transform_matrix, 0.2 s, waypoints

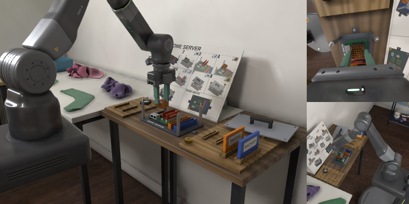R 554 34 83, 0 0 -100, 100 5 0, 39. Base. Camera -114 -820 446, 56 76 -32, 80 -60 -2
matrix: -0.052 0.999 -0.004 0.554 0.999 0.052 0.001 0.034 0.001 -0.004 -1.000 0.083; gripper: 0.039
base: 0.000 0.000 0.000

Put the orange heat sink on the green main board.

matrix: -0.059 0.998 0.000 0.556 0.998 0.059 -0.003 0.030 -0.003 0.000 -1.000 0.065; gripper: 0.034
